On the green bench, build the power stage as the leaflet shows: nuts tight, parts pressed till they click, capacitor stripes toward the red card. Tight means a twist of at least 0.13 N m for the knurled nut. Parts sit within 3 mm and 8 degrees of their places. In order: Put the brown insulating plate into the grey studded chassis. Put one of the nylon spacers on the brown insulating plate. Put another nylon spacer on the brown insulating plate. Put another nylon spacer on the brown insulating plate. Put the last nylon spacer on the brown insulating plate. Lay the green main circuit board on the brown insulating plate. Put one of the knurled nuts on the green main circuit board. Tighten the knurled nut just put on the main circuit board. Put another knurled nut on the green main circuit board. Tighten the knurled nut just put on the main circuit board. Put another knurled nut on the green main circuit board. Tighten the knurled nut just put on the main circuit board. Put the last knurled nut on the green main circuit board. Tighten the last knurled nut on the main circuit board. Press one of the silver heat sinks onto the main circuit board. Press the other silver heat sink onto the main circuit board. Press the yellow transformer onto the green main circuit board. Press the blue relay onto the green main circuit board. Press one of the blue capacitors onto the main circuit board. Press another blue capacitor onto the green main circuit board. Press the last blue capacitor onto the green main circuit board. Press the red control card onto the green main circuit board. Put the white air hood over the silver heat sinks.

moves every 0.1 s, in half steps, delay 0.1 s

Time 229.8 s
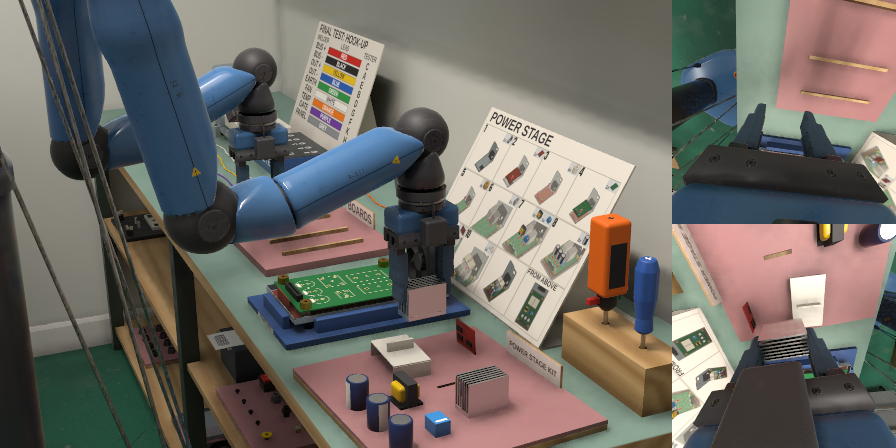C519 R524652606500600499408500461059e454609569 L463647695500600500593500536050e395611659

R464500616503502500500
R462500615503504500500
R463500618
R464500616500502500500
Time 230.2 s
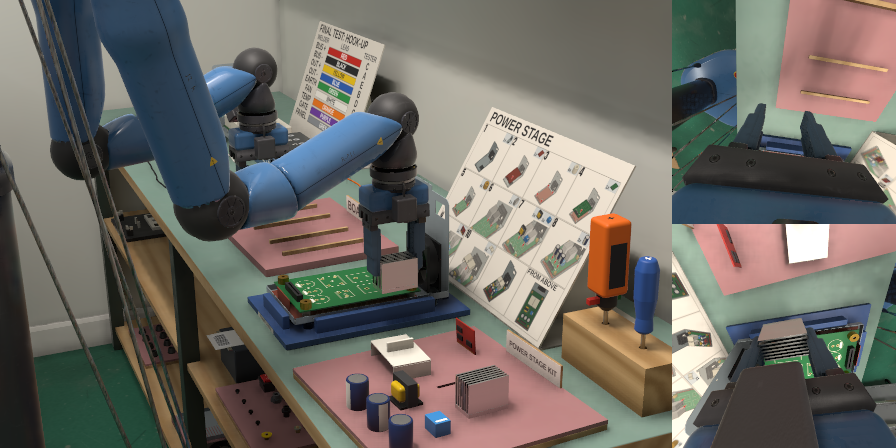C519 R516653628500600500407500463059e456608575 L463647695500600500593500536050e395611659

R464504609500502500500
R467510598502502501500
R477520573
R486524545
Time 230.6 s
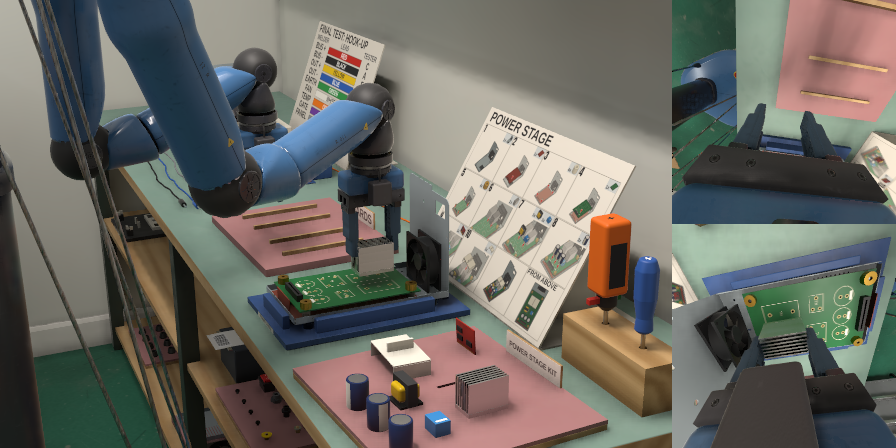C519 R509654651500600499407500464059e460604587 L463647695500600500593500536050e395611659

R494516521
hold
hold
hold
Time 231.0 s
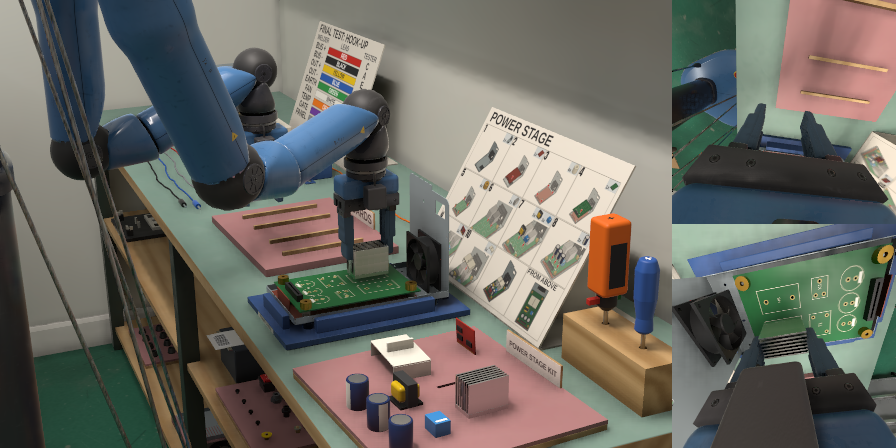C519 R508657655500600500407500464059e460603591 L463647695500600500593500536050e395611659

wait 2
R497498500500502500500
R496498502
R499500502
R500504500
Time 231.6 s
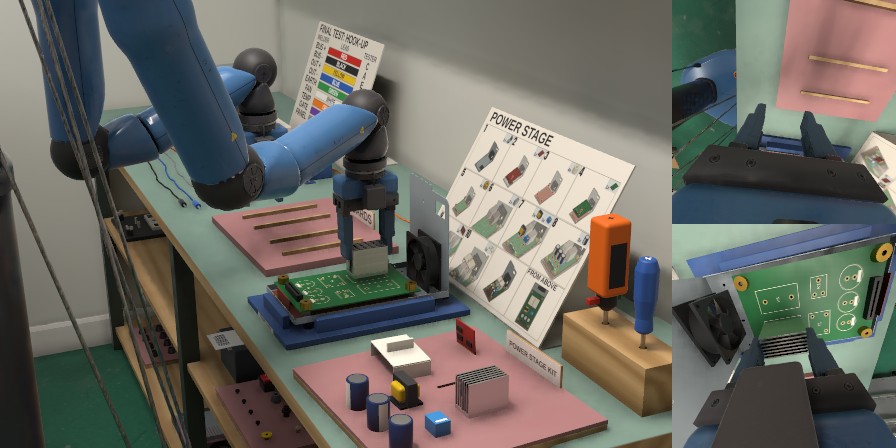C519 R508657655500600500406500465059e460603591 L463647695500600500593500536050e395611659

R500506500
R500506500
R500506500
R500508500
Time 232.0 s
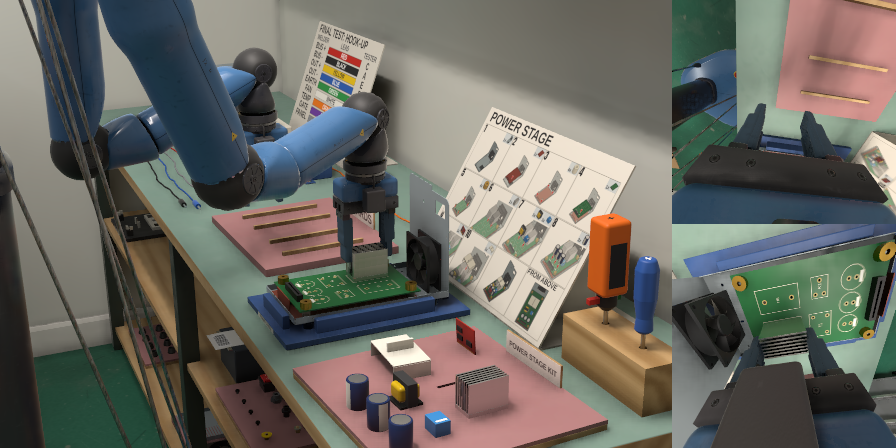C519 R508659655500600500406500465059e460603591 L463647695500600500593500536050e395611659

R500512500
R500516500
R500518500
R500520500
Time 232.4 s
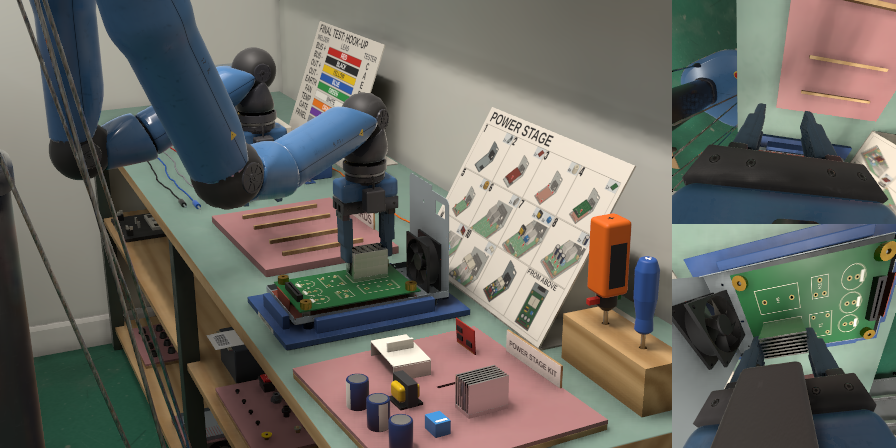C519 R508659655500600500406500465059e460602591 L463647695500600500593500536050e395611659

R500520500
R500518500
R500510500
R500500500
R500498500
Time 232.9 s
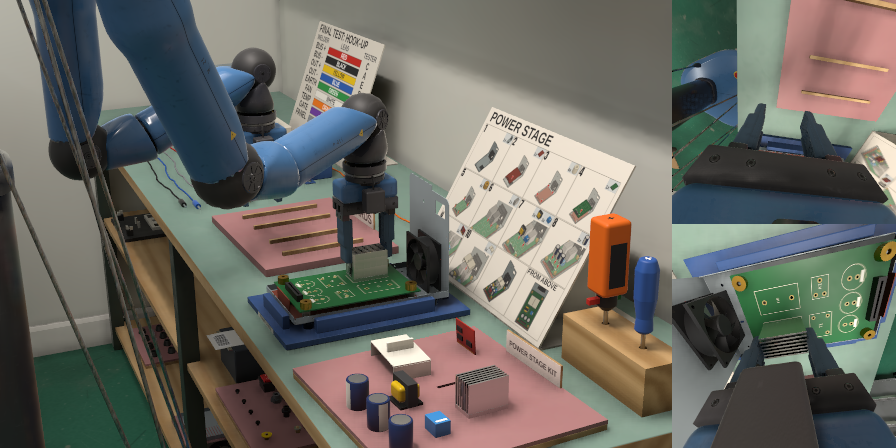C519 R508659655500600499406500465059e460603591 L463647695500600500593500536050e395611659

hold
hold
R500500500502500501510
R500500500502500501508
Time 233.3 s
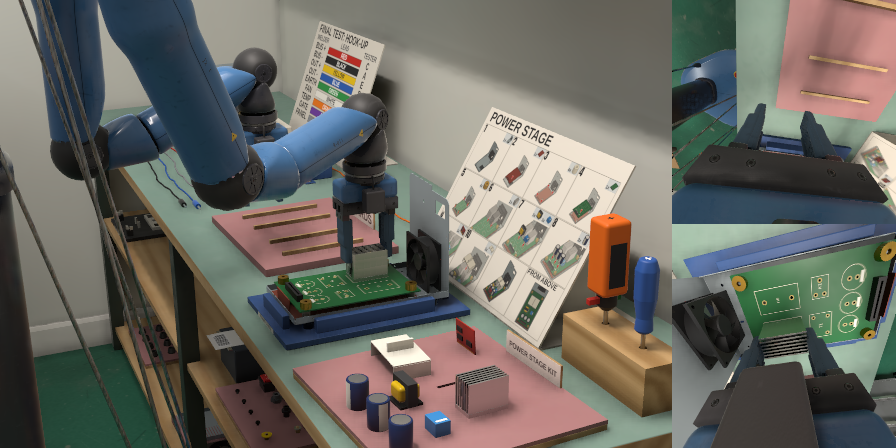C519 R508659655500600499406500465059e460603591 L463647695500600500593500536050e395611659

hold
hold
hold
hold
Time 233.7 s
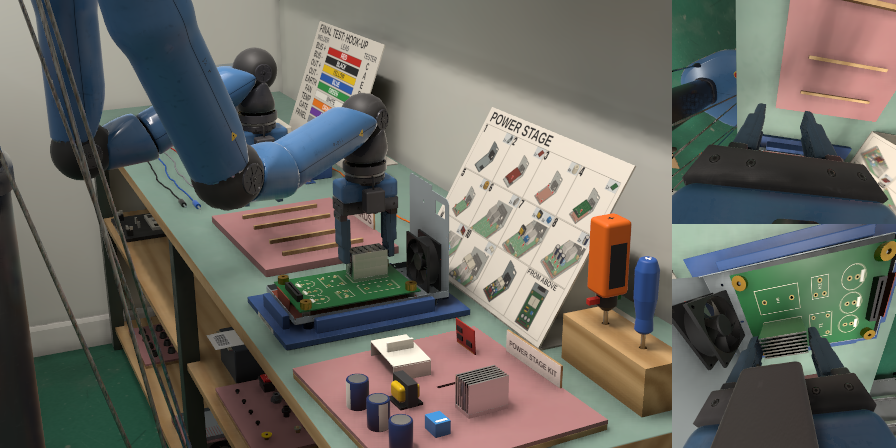C519 R508659655500600500406500465067e460603591 L463647695500600500593500536050e395611659

R498494499
R500474500
R501458496
R510470470
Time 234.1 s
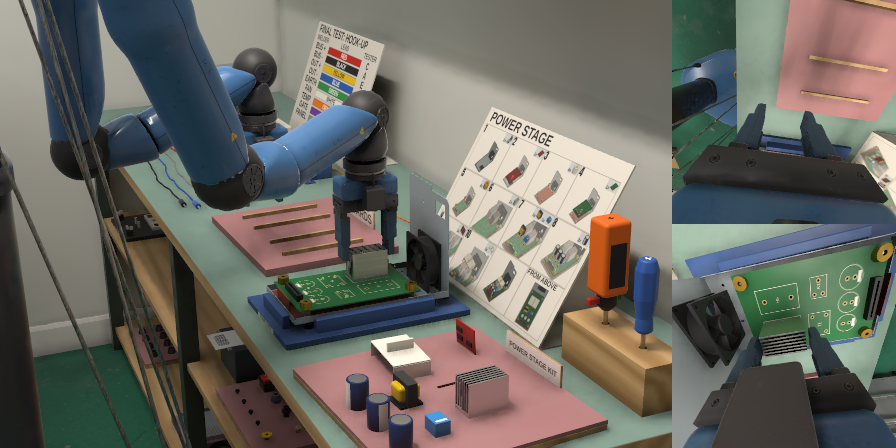C519 R508657655500600500406500465067e460603591 L463647695500600500593500536050e395611659

R521490440
R530500412500498500500
R536500394500498500506
R539500386498498499500
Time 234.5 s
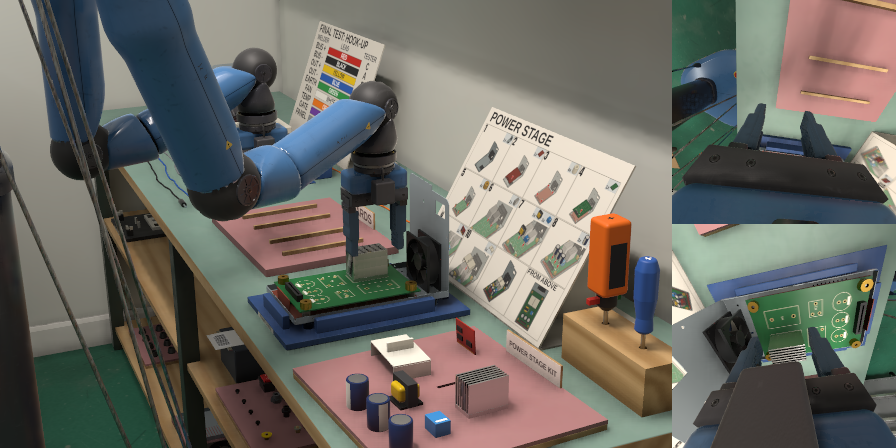C519 R512653643500600500407500464067e459605584 L463647695500600500593500536050e395611659

R540500385498498499500
R539502386
R539502386500498500500
R539500384497496500500
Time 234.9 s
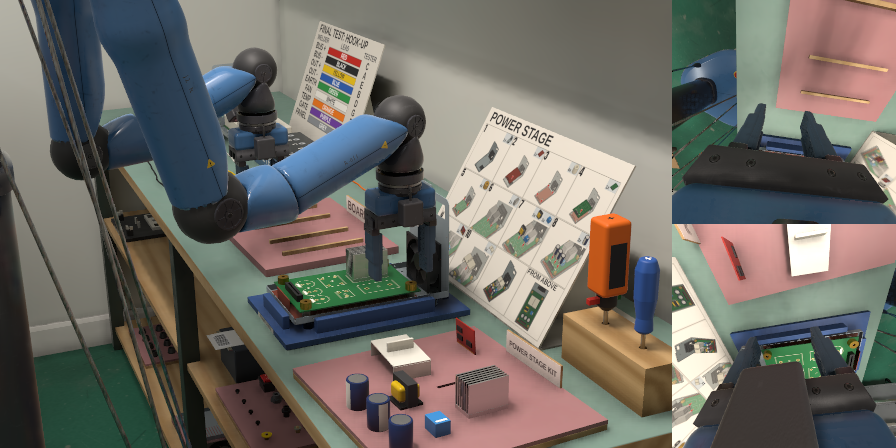C519 R521653618500600501407500463073e456608573 L463647695500600500593500536050e395611659

R540500382497496500500
R542500383
R540500385498498499500
R540500385
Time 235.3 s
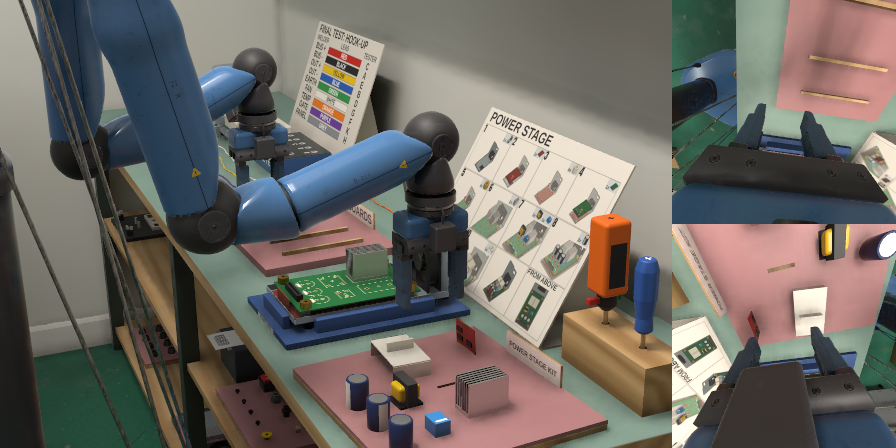C519 R529653592499600501408500461073e455609566 L463647695500600500593500536050e395611659

R540504385498498499500
R540512392
R534522403497498500500
R524532433
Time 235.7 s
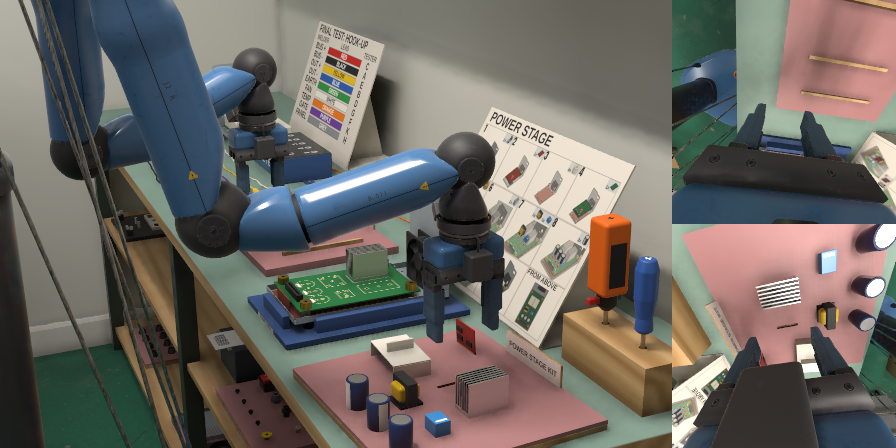C519 R539655564500600501409500459073e461608561 L463647695500600500593500536050e395611659

R514536465
R505524486
hold
hold
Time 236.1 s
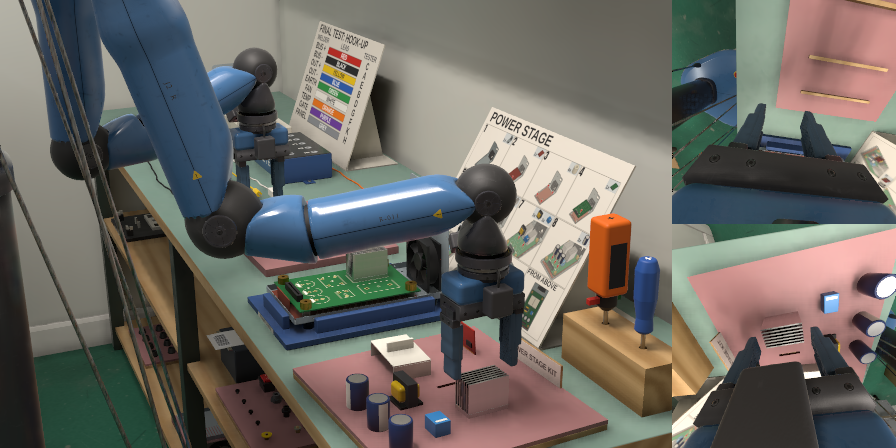C519 R541661557500600500409500459073e462608559 L463647695500600500593500536050e395611659

hold
hold
hold
R502500501
R503500500
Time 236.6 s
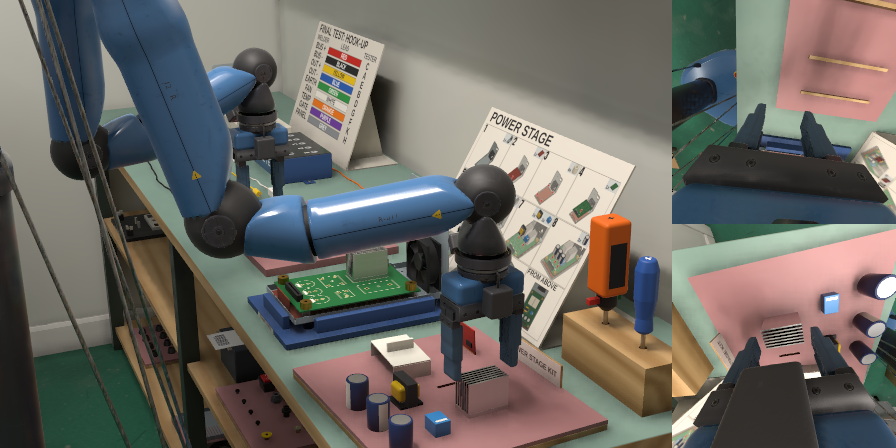C519 R541661557500600500409500459073e462608560 L463647695500600500593500536050e395611659

R501500498
hold
hold
R500514500
R502528501
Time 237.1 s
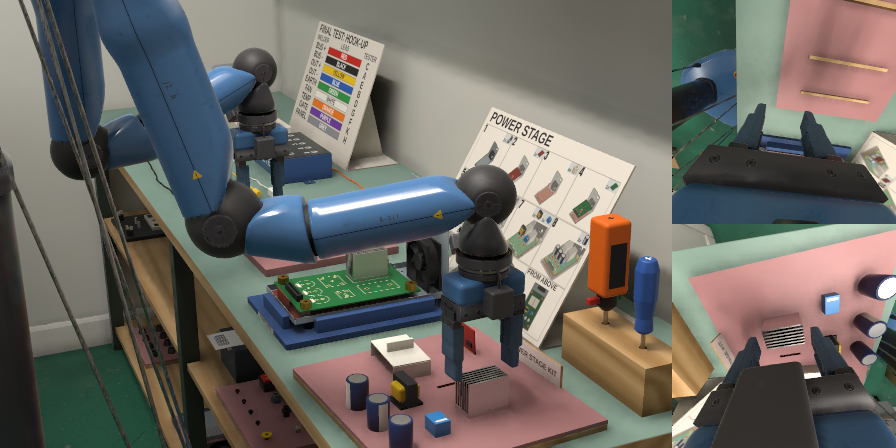C519 R542661557500600500409500459073e462608559 L463647695500600500593500536050e395611659

R500532500
R500526500501500498473
R500514500
hold
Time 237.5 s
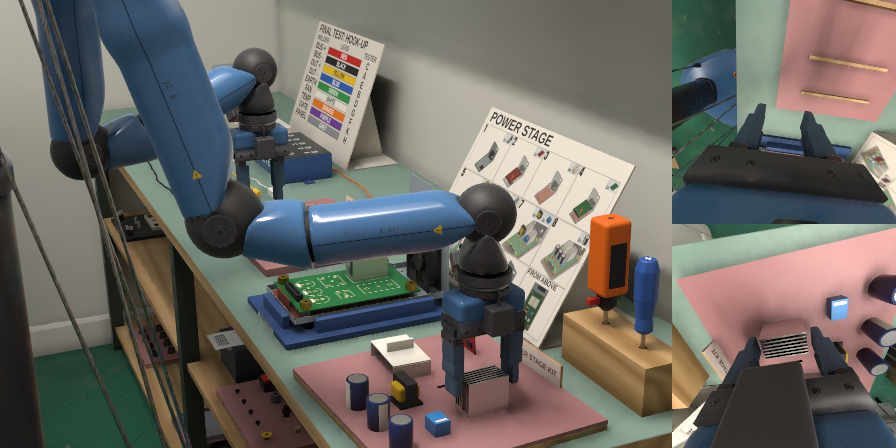C519 R542667557500600500409500459073e462608559 L463647695500600500593500536050e395611659

R500500500
hold
hold
R500498500
R500490500
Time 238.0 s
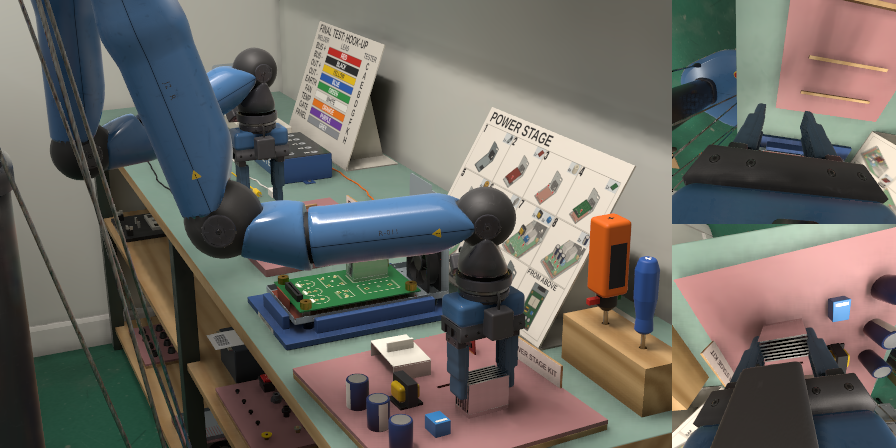C519 R542668557500600500409500459059e462608559 L463647695500600500593500536050e395611659

R499478502
R494460511
R491446526
R480448555
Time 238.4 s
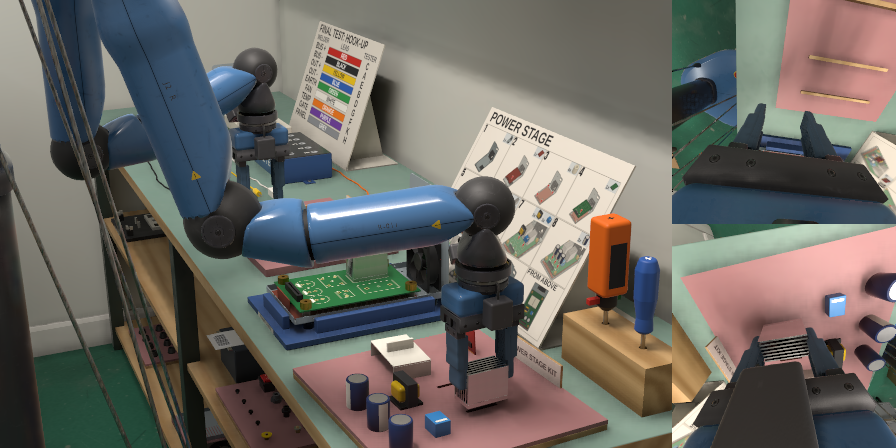C519 R541661558501600500409501459059e461608560 L463647695500600500593500536050e395611659

R471458584
R466470600499502502500
R464482606502504501500
R463494608
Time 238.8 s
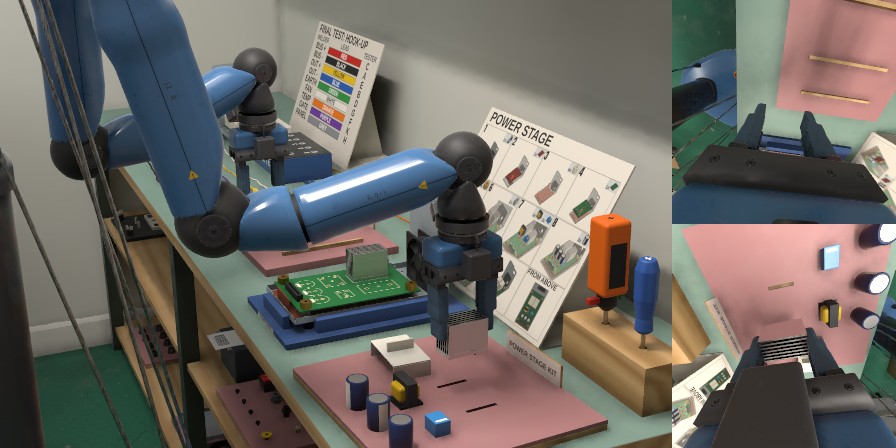C519 R536653574500600499409500459059e458609563 L463647695500600500593500536050e395611659

R463498608502502501500
R462498609500504500500
R462500609
R462500609502502501500
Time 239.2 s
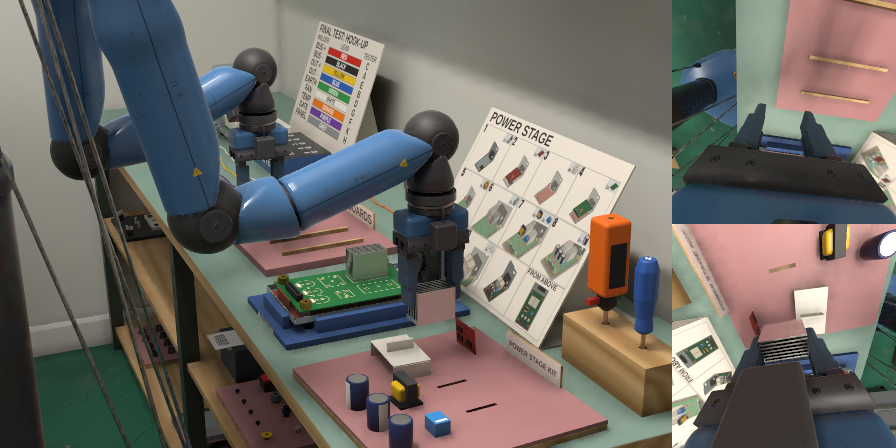C519 R526653601500600499408500462059e455609569 L463647695500600500593500536050e395611659

R464498609502502501500
R464500609502502501500
R464502609503502500500
R465506602501502498500
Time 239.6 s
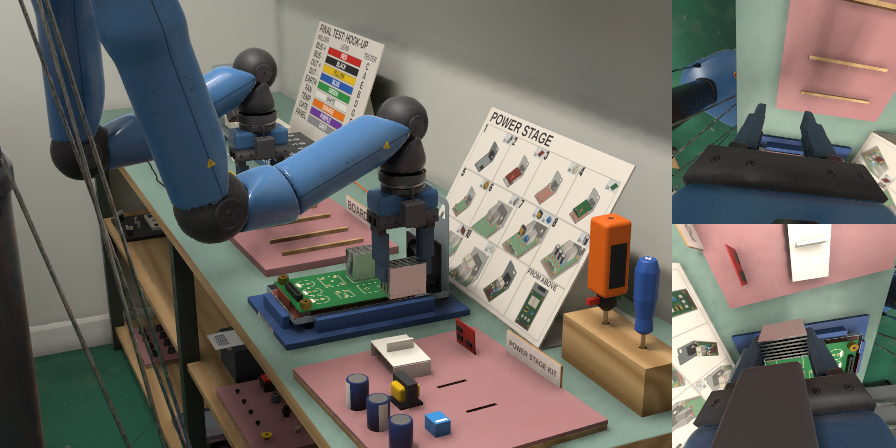C519 R519653622500600499407500463059e457608575 L463647695500600500593500536050e395611659

R468512591500502500500
R477520566502502501500
R488524539
R494516518
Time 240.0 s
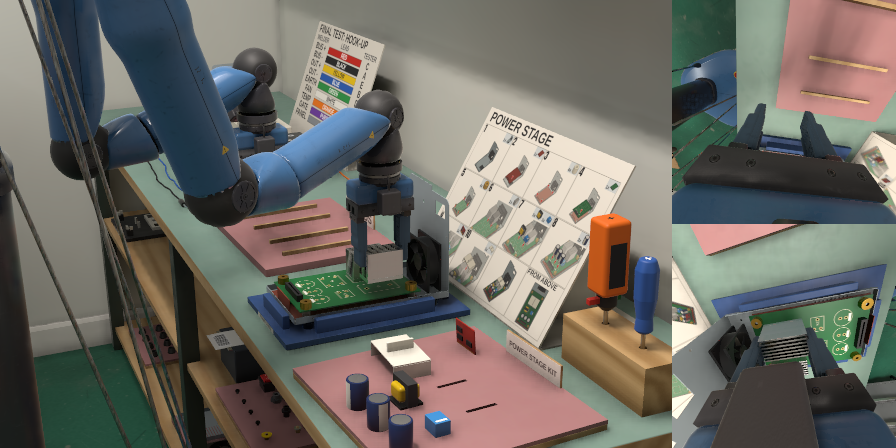C519 R512656642500600499407500465059e459605584 L463647695500600500593500536050e395611659

hold
hold
hold
R500500500
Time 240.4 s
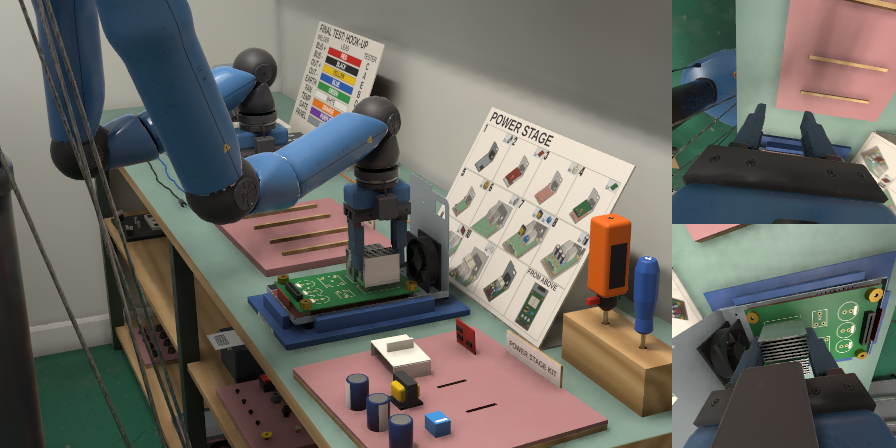C519 R512658644500600500406500465059e459605584 L463647695500600500593500536050e395611659

R500504500
R500506500
R500506500
R500506500
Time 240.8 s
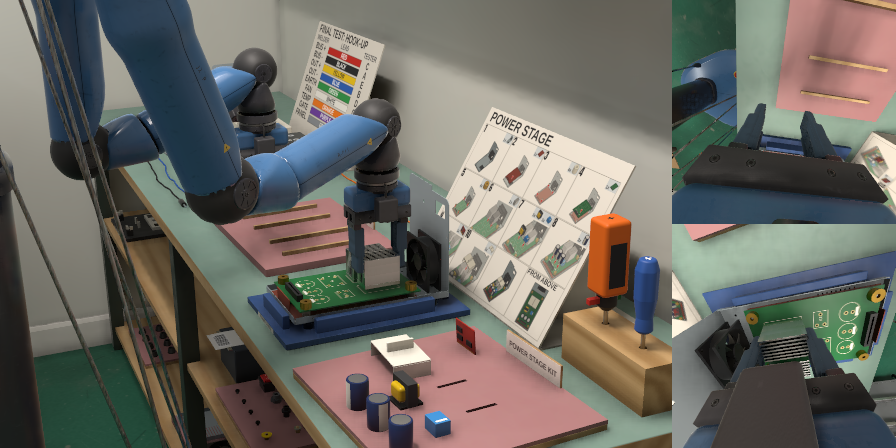C519 R512659644500600500406500465059e459605584 L463647695500600500593500536050e395611659

R500506500
R500506500
R498508499
R498512499
